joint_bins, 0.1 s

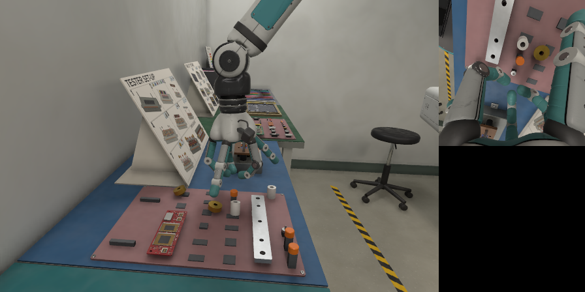R joints -18 40 103 5 41 32, 547 178 53, -8 3 -100, 95 -30 -9, 19, tips 0 -18 133, 111 -36 131, 10 14 132, -10 14 132, -113 -37 129. Torso joints 694. Camera 358 720 322, 37 -87 -32, -92 -40 2

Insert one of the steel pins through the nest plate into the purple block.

128 129 128 128 127 128 30 128 128 128 128 128 128 128 128 128 128 128 128 128 128 128 128
